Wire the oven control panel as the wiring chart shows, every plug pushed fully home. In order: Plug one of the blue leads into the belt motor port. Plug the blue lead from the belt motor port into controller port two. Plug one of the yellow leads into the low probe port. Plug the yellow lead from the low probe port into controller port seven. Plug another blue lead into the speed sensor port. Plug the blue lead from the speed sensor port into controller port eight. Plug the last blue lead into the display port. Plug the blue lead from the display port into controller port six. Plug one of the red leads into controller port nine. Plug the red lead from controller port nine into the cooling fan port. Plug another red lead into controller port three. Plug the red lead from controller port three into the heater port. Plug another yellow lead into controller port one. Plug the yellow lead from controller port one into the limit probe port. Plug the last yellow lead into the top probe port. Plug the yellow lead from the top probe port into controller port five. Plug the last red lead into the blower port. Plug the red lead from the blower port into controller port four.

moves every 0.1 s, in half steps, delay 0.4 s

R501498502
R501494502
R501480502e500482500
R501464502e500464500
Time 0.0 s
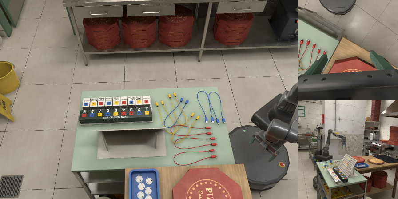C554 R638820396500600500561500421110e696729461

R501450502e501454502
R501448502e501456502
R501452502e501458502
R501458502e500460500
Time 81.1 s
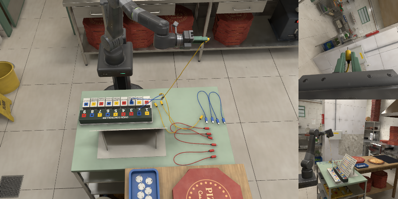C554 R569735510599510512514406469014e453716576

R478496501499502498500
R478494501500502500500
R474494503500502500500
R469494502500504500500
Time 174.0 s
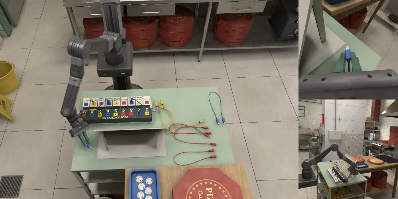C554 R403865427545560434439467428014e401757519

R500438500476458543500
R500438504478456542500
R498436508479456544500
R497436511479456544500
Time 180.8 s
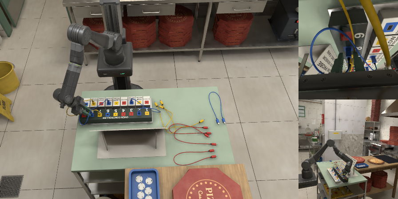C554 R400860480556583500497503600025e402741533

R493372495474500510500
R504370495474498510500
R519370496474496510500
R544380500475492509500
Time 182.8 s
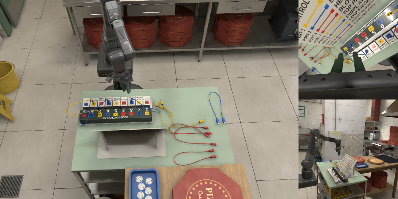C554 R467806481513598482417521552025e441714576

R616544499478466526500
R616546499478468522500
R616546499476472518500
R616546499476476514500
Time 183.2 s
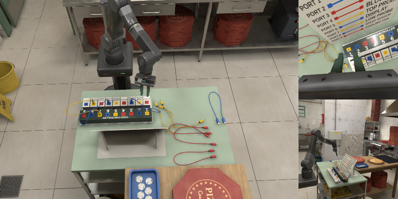C554 R492816481493596472402499521025e456719570

R618546498478478510500
R618546498478482506500
R617546496478486501500
R617548496477488497500
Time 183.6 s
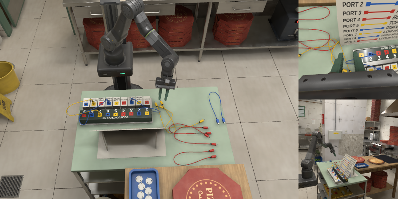C554 R518826480485588454402482499025e475727566

R617550496477492492500
R618550498479496487500
R617550496481498483500
R614550495482498480500
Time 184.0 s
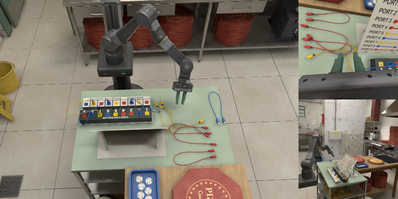C554 R544836480487578439404475489025e493740564

R608550496484500479500
R598548495488500479500
R588546496492500482500
R576542496493498483500
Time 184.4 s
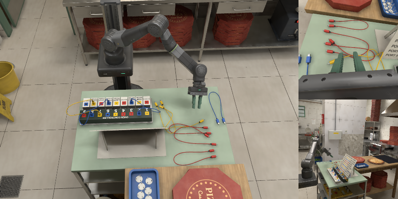C554 R571847479495568427403480488025e509757563

R564540496495498487500
R548538496496498489500
R535536496498498492500
R521526497497498495500
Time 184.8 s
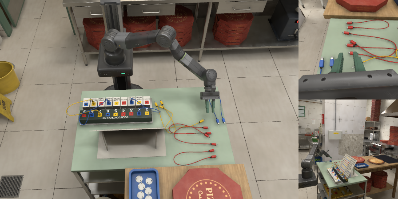C554 R593858479504561421401492489025e521777563

hold
hold
hold
hold
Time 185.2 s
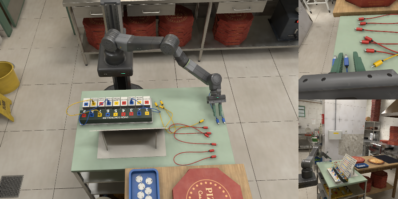C554 R605867478510558419401499487025e527793563

hold
hold
R494496501
R493496499
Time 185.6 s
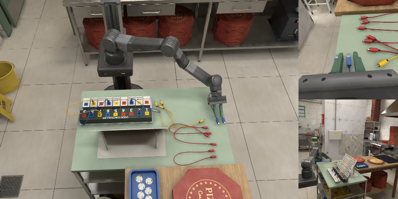C554 R607869478511557419401500487025e527795563

hold
hold
hold
R501510502
R503524501500498500500
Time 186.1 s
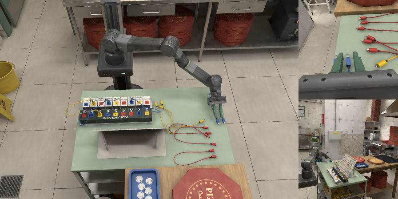C554 R606868478511557419401500487025e527795563

R503534501
R500534500
R500532500
R498526501
R497520502
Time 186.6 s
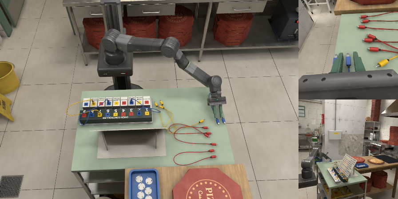C554 R607871478511557419401500486025e527797562

R498510501
R498504501
hold
R497498502500500500475
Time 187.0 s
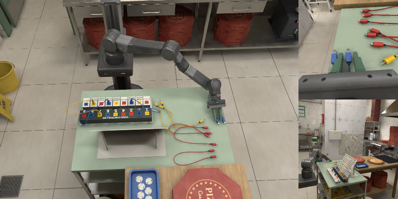C554 R607879477511557419401500486025e528803562

hold
R498496501
hold
hold
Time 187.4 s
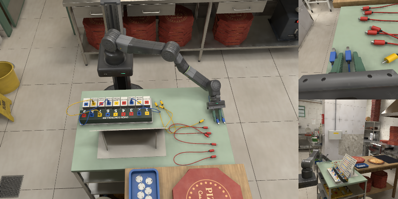C554 R607881477511557419401500486025e529805562

hold
hold
hold
hold
hold
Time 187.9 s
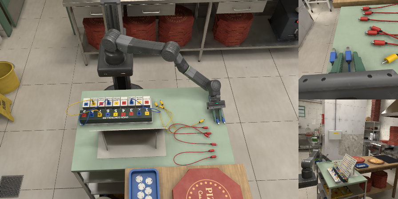C554 R607880477511557419401500486015e529805562

R497474502499500498500
R497448502
R496426500500500496500
R493418499
R487404498498500497500
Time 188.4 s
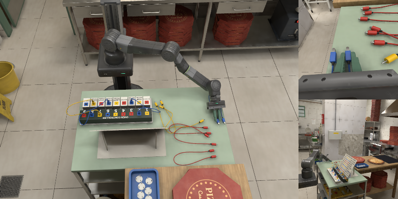C554 R607880477511557419401500486014e529805562

R485394497497502495500
R481382495498502492500
R477378497498502492500
R475374496495502491500
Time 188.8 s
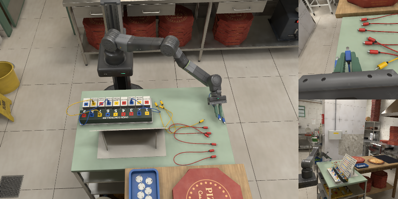C554 R606864477513557419401502486014e526793562

R473376497493502492500
R470374496486502503500
R468372495477502513500
R466374496474502519500
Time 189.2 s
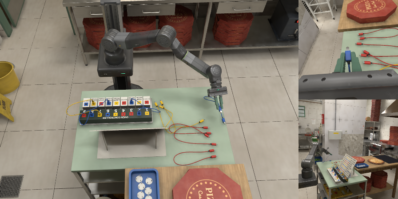C554 R602840476515554417401507487014e520775563

R464372497472502523500
R465372499474504524500
R465374499479504523500
R465376504485502522500
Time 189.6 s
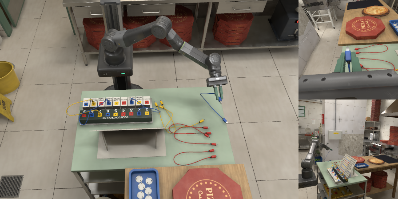C554 R596813475512544411401501487014e513760566

R466376505492500518500
R470378508501496513500
R472382507508492507500
R474382508514484501500
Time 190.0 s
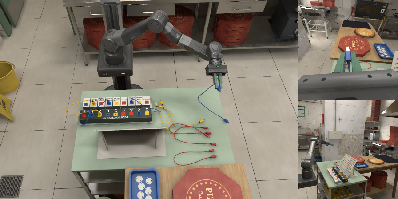C554 R589786474504530405402482490014e508752569

R474380510520478495500
R483396510522470490500
R492406509520466486500
R493412511518466483500
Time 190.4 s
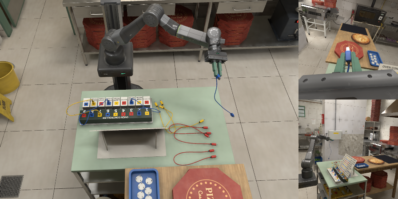C554 R584761475505533406405474485014e501743572

R493420513512470481500
R493430511508476482500
R494440510503482485500
R494450506500490488500
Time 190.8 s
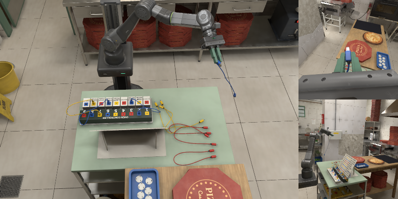C554 R581739477529545415409485461014e490733575

R492460502498498492500
R491476500497500495500
R492490502
hold
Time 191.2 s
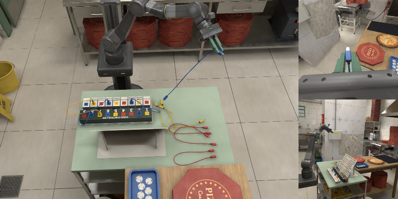C554 R580725479547544424416498446014e483728575

hold
hold
hold
hold
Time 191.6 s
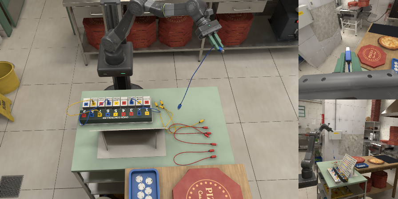C554 R579721479549542423416500446014e481727576

R495500503
hold
hold
hold
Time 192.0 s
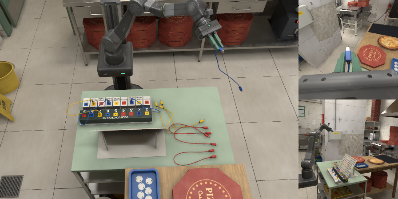C554 R579721479549542423416500446014e481727576

hold
hold
hold
hold
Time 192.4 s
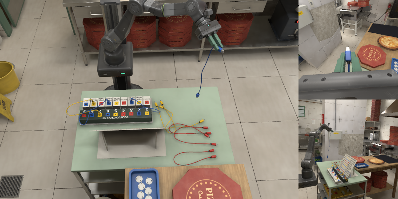C554 R579721479549542423416500446014e481727576

hold
hold
hold
hold
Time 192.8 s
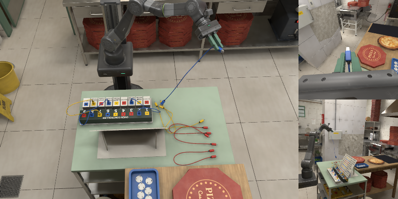C554 R579721479549542423416500446014e481727576

hold
hold
hold
hold
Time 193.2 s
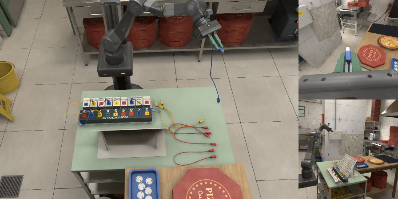C554 R579721479549542423416500446014e481727576

hold
hold
hold
hold
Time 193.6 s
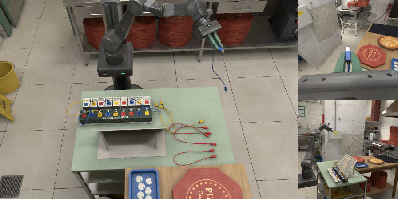C554 R579721479549542423416500446014e481727576

hold
hold
hold
hold
